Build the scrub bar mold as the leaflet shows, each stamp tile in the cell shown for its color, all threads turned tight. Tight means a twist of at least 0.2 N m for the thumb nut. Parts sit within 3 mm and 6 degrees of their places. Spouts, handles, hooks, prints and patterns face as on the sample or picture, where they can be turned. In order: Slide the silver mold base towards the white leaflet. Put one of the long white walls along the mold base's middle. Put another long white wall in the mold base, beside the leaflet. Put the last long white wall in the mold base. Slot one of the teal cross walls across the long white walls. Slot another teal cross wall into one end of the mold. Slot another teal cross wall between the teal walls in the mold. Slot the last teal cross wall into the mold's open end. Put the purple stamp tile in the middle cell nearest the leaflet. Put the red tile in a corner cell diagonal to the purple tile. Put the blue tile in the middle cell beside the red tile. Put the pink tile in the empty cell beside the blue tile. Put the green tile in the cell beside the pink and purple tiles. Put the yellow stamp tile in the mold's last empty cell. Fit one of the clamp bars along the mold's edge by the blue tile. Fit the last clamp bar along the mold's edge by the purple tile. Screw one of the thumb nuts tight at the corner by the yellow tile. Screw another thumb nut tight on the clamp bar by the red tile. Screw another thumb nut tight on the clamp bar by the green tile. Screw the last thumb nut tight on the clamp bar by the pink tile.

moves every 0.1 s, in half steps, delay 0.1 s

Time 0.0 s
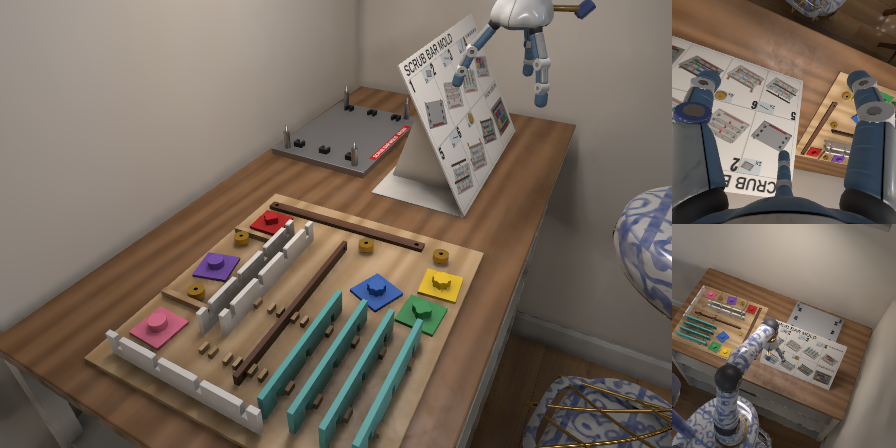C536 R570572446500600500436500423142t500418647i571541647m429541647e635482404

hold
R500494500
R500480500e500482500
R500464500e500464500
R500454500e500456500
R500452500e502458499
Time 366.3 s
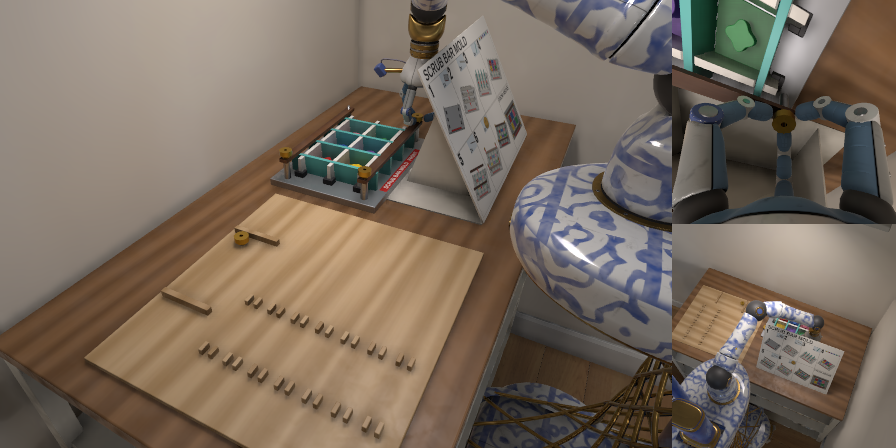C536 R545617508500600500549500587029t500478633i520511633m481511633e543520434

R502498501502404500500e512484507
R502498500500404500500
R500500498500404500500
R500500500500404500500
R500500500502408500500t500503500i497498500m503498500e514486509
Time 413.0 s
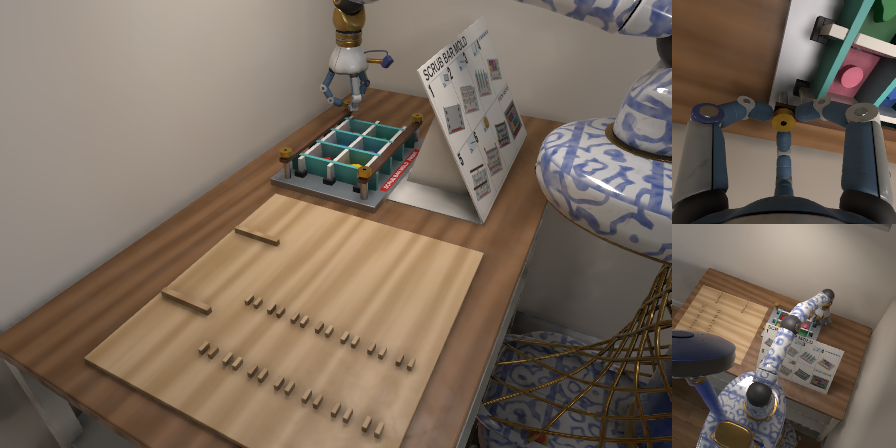C536 R506617528500600500438500421028t500478633i519511632m481511633e560530472

R500498500502400500500
R500498500500400500500
R502500500500412500500t500505500i495497500m505497500
R500500498500432500500i491495500m509495500
R500500500500468500500t500505500i494496500m505498500
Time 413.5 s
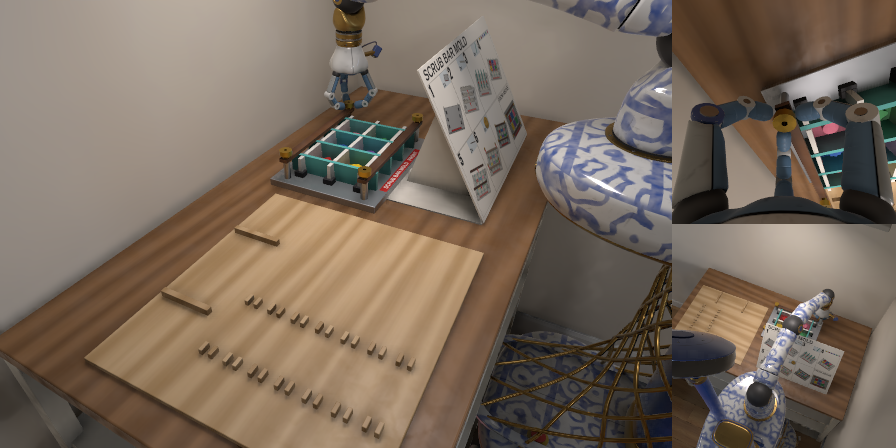C536 R506616528500600500527500404027t500479633i519511633m481511633e562529473

R500500500500514500500t500500499i499499499m501500499
R500500500500554500500t500502498i497497497m503498497
R500502500500582500500t500504497i494496495m506496495e491506488
R500500500500596500500t500505497i492496495m507494495
R500500500500600500500i492497495
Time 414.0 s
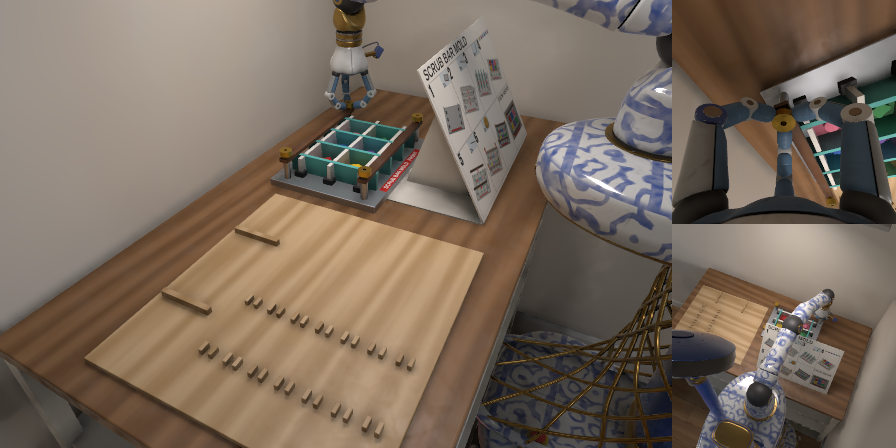C536 R506617528500600500504500400021t500481632i517509633m485510633e561529473

R500500500498602500500
R500498500498600500500
R500498500500600500500
R500498500500602500500e491508488
R500498500500602500500
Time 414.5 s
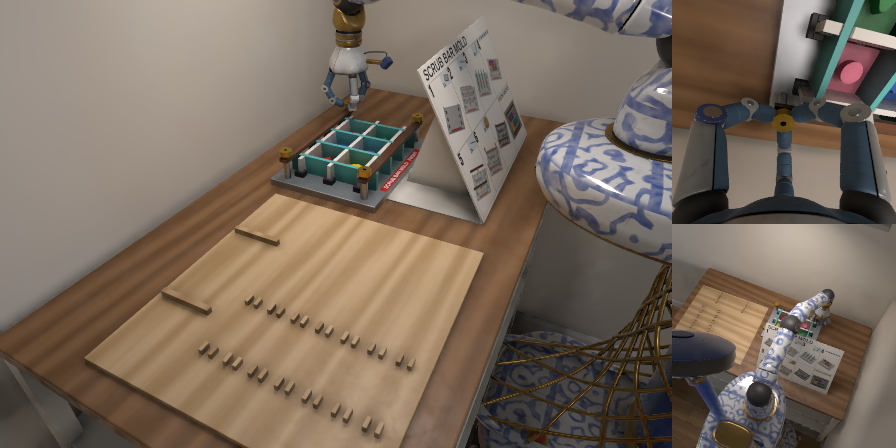C536 R506617528500600500420500440020t500481632i516509632m485509632e560531471

R502498500500600500500
R502498500498600500500
R502498500498600500500
R500498500500600500500
R502500500500600500500e494508491
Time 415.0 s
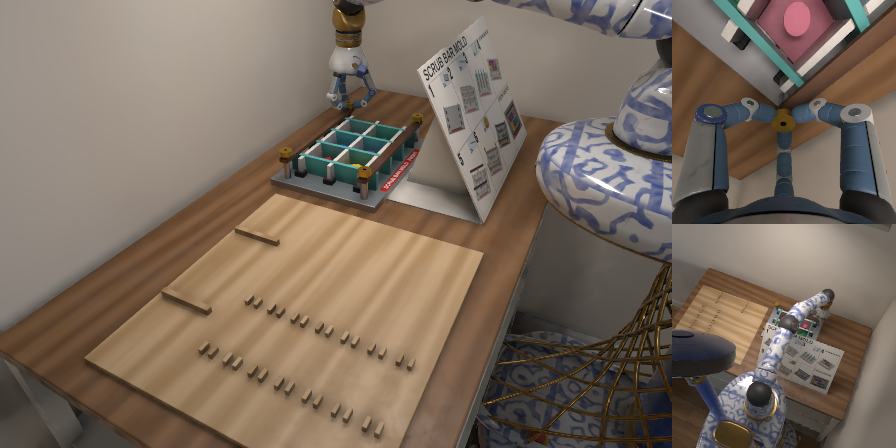C536 R506617528500600500405500532020t500481632i516509632m485509633e558533469

R502498500500600502500
R500498500500600502500
R500498500498602500500
R500498498498602500500
R500500498500600500500m506494495e493510489
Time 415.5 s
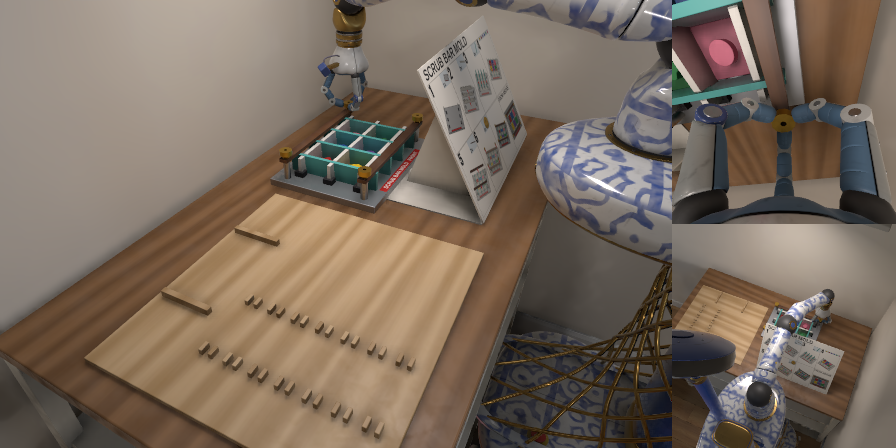C536 R506617528500600500473500596020t500482632i516509632m485509633e557535467

R500498498500600500500
R500498498500588500500t500502499i497498498m503497498
R500498500500568502500t500499500i500499500m501500500
R500498500500544502500i501500500m499500500
R500500500500518500500t500498500i501501500m499501500
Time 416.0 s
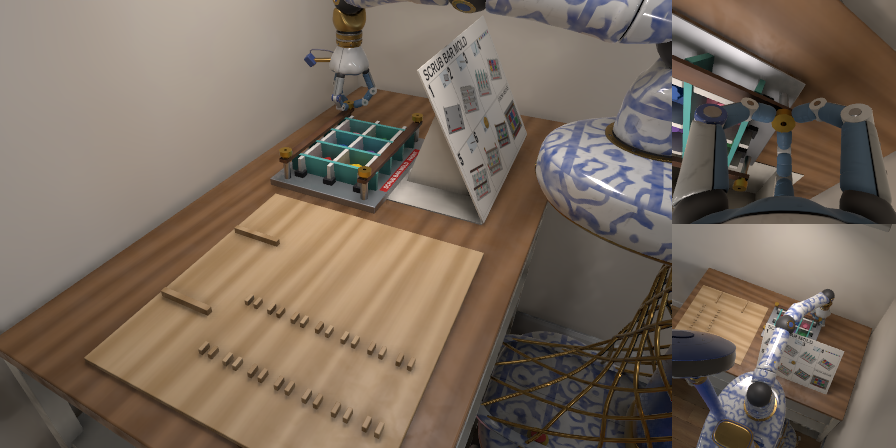C536 R506617528500600500555500584021t500481632i516509632m485510633e556536466

Rt500498500i501502500m498500500
R500500500500500500500t500497500i502502500m498500500
Rt500499500m498500500
R500500500500488500500
R500500498500468500500
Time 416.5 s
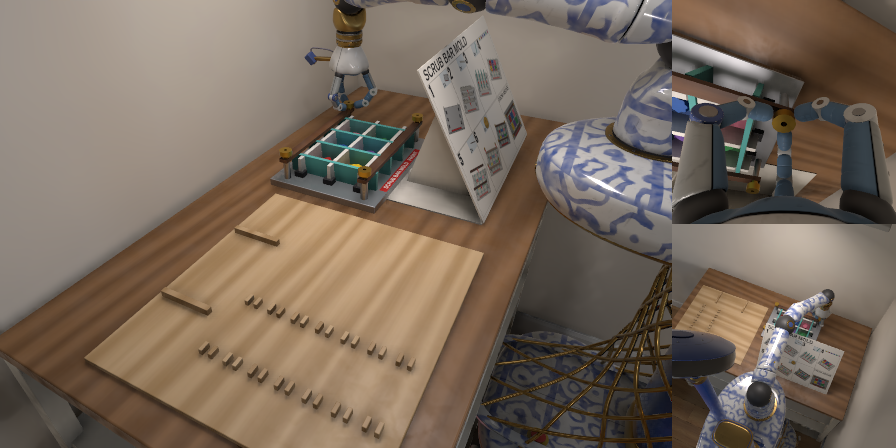C536 R506617528500600500562500579027t500478632i518511633m482511633e556536466

R501500498500442500500m499501500
R502498500500418500500t500499500
R500498500500404500500m499500500e503498503
R500500500500400500500
R500500498500400500500
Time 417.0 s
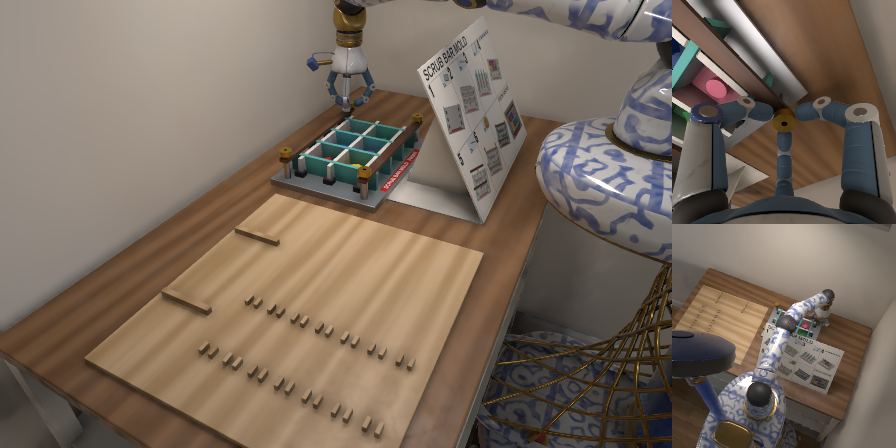C536 R506617528500600500505500600028t500478632i519511633m481512633e557535467

R500498500500400500500
R500500500500400502500
R500500500500400502500e502494501
R502498500502400500500
R500500500502398500500
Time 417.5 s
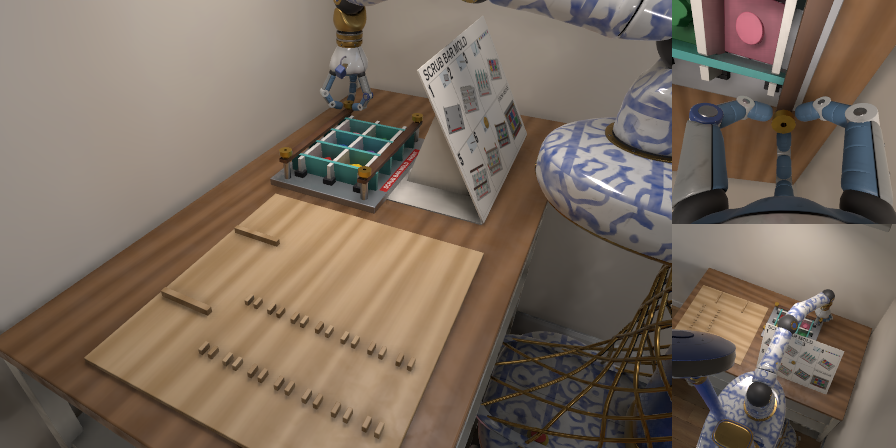C536 R506617528499600499420500561029t500477632i519511633m481511633e558533468

R500500500500400500500
R500500500500400500500
R500498500502400500500
R500498500502400501500e500494502
R502500500500400500500
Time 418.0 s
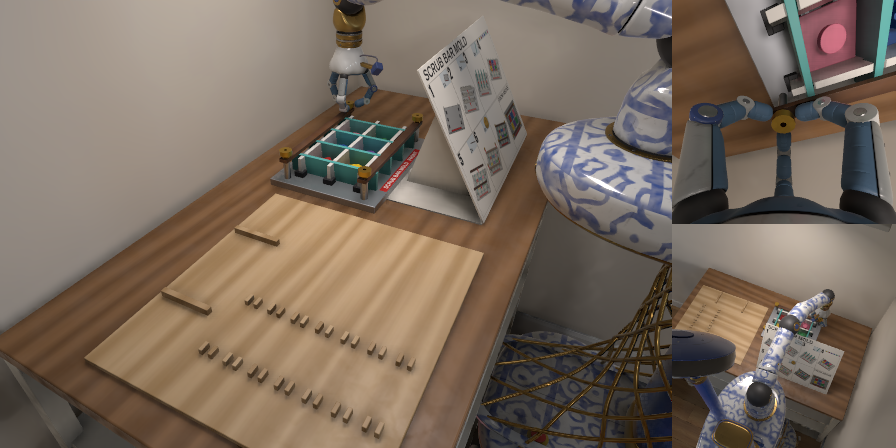C536 R506617528500600500405500468029t500477632i519511633m481511633e559531470

R500500500500398500500
R500500500500398500500
R500500500502400500500
R500498500502400501500
R500498500500400502500
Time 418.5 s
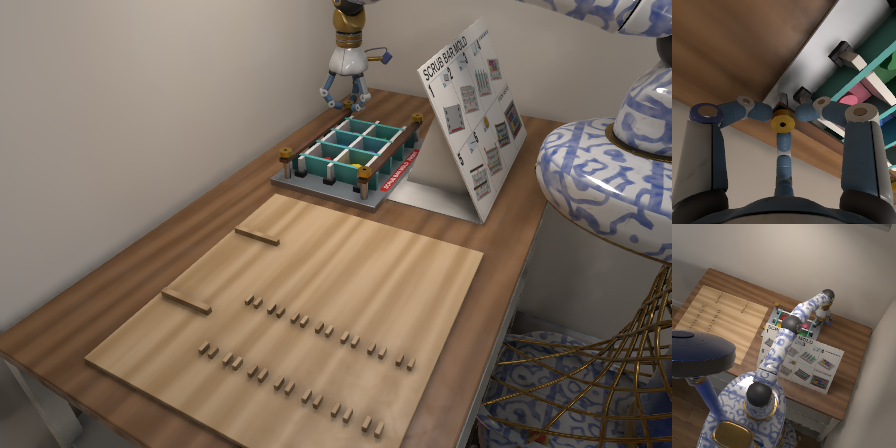C536 R506617528500600500473500404029t500477632i519511633m481511633e561530472

R500500500500412500500t500506501i496497500m505497500e503500503
R500500500500432500500t500511501
R500500500500456500500t500505500i496497500
Rt500498499i500500499m505497499
Rt500501497i496498497m504498497
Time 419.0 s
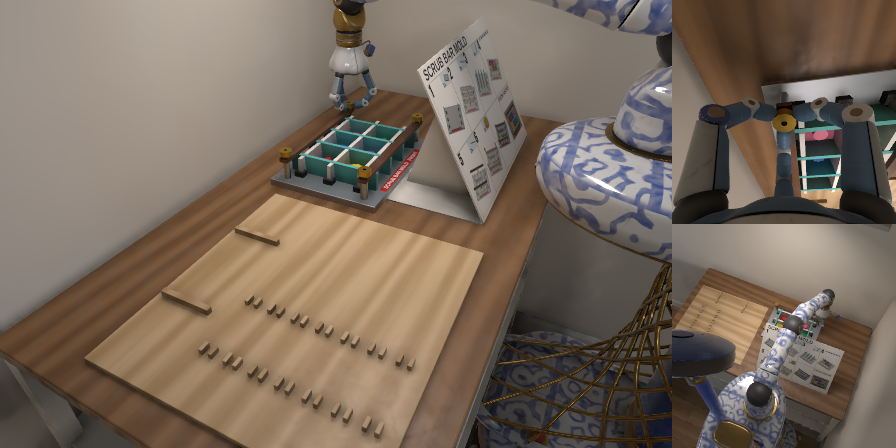C536 R506617528500600500544500410021t500482635i517510634m484509634e562529474

R500500498500500500500t500504497i494496496m506497496
hold
hold
R500498500502520500500t500507496i491495494m508496494
R502498500502540500500t500511494i487492491m513493491
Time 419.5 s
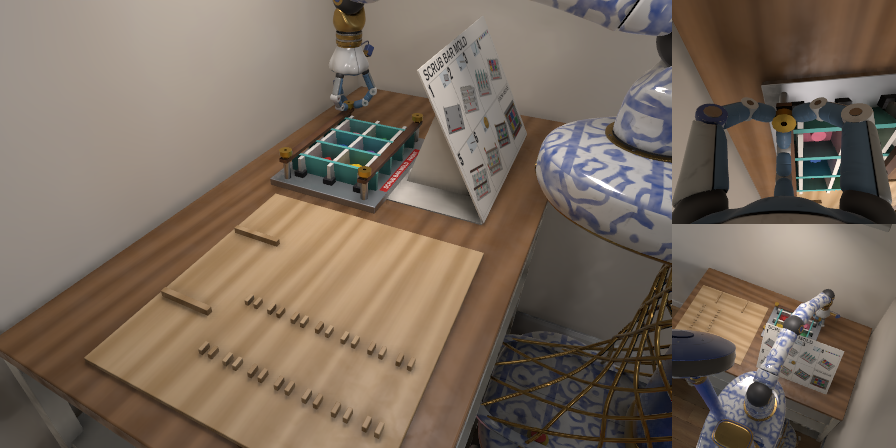C536 R506617528500600500543500410020t500481633i517509633m485508633e562529474

R502498500500560500500i486492490m513492490
R500498500500578500500i486493491
R500498500500586500500t500511493i485493490m514491489
R502498500500586500500t500512492i483492488m515490488
R502498500500586500500t500513491i482491487m517489486
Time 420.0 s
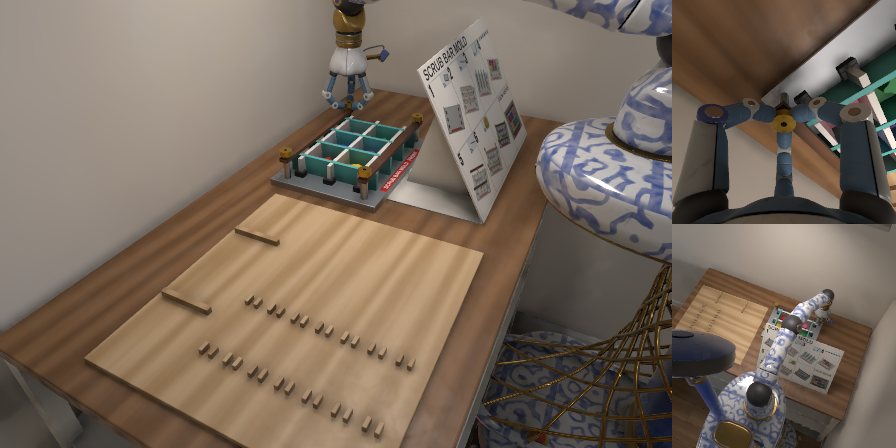C536 R506617528500600501477500403019t500483632i516508632m486509632e561530472

R500496500498588500500t500514491i481491486m518489485e493508489
R500496500498588500500
R500496498500584500500
R500496500500570500500
R500496500500558500500
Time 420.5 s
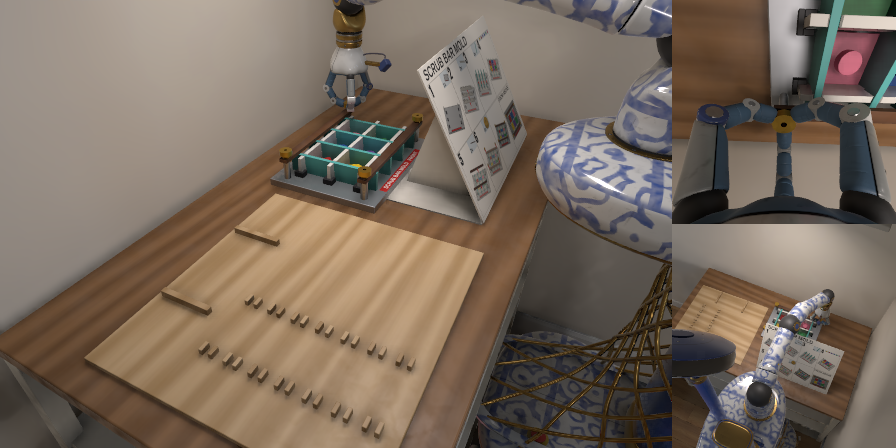C536 R506617528500600500413500450018t500483632i516508632m485509632e559531470

R502496500500552502500t500510494i485494491m514490490
R501496498500550502500t500509494i486495491m513491490
R500496500500550500500
R500498500498552500500t500511493i484494489m515489488
R502498500498552500500t500512492i482493487m516488486
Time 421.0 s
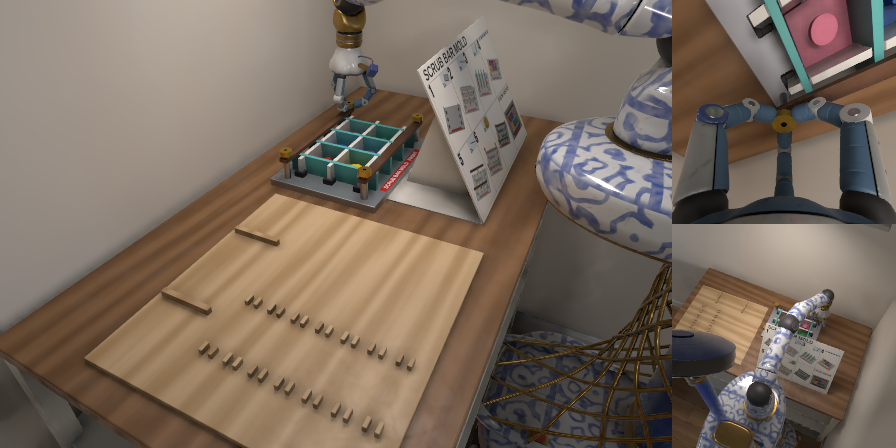C536 R506617528500600501400500498019t500483632i516508632m486509632e559531469

R502496500500550500500t500514491i481492486m517487485
R501496498500550500500e494504491
R501496498500552500500t500513491
R500496498500552500500
R500496498500552500500m515484485
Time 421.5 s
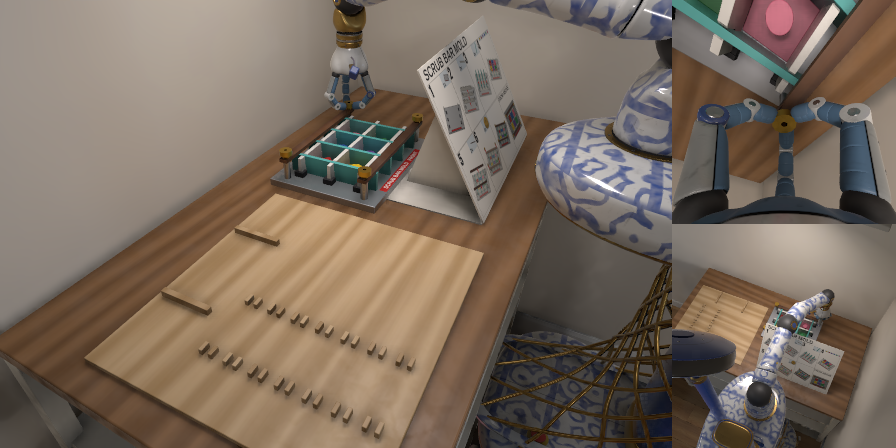C536 R506617528500600500411500546018t500483632i516508632m487511632e558533468

R501496498500552500500
R501496498500548500500i480493485m514483485
R500496498500536500500
R500496498500524502500m513481485
R500496498500520502500i479495486
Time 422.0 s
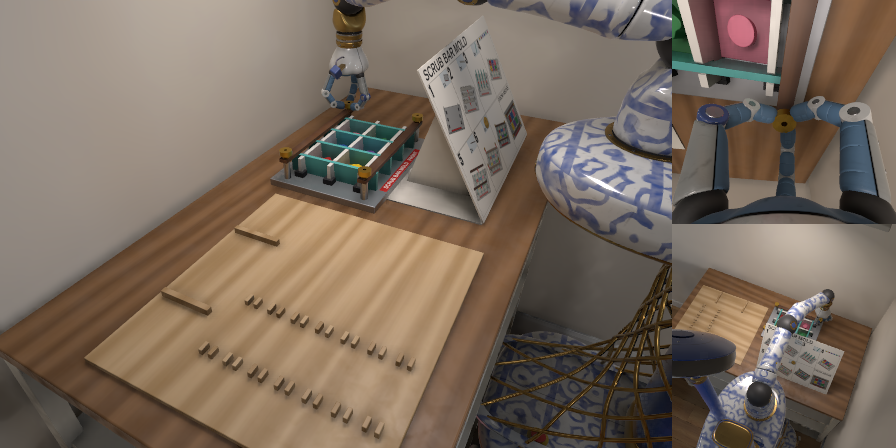C536 R506617528500600500436500577018t500483632i516507632m489512632e557534468

R500496498500518500500
R500496498500518500500m512480485
R500496498500518500500
R500496498500518500500
R500498500500494500500i479496486m511479484
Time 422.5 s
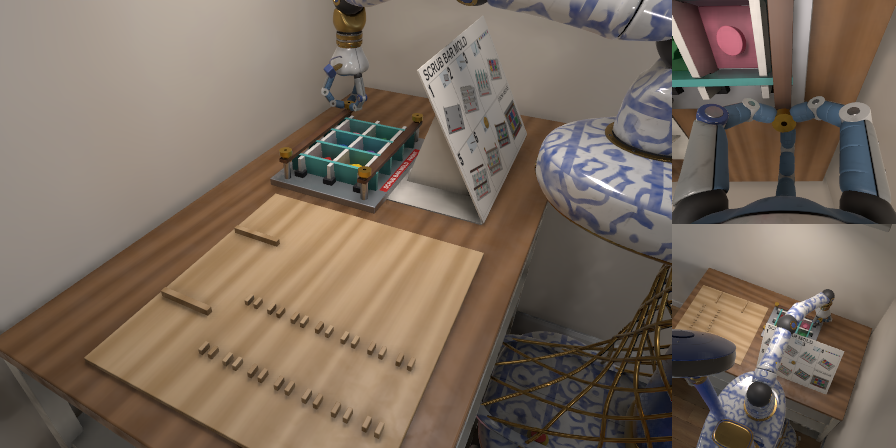C536 R506617528500600500450500587018t500483632i516507632m489512632e557534468

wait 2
R501498498
Ri480495487m511479484
Rt500507496i490497494m507489493
Rt500499500i500499500m501500500
Ri501500500m499500500
